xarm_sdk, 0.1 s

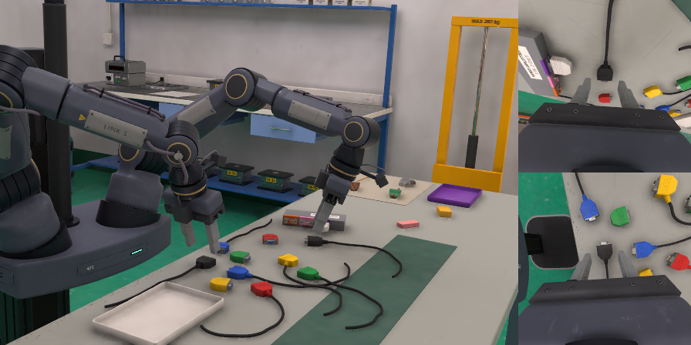R 472 -41 52, -3 33 -94, 100 5 -1, 50. L 577 233 51, -30 -17 -94, 50 -87 0, 50. Camera 1237 -935 480, -56 79 -23, 81 59 4
right.set_servo_cartesian([472.4, -40.6, 52.4, -179.4, -19.6, 92.6])
right.set_gripper_position(385)
left.set_servo_cartesian([577.0, 233.0, 51.4, -179.9, 20.0, 29.8])
left.set_gripper_position(390)

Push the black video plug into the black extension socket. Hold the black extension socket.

right.set_servo_cartesian([472.3, -39.5, 48.8, -179.9, -20.0, 94.3])
left.set_servo_cartesian([578.4, 233.2, 48.4, -179.9, 19.9, 30.1])
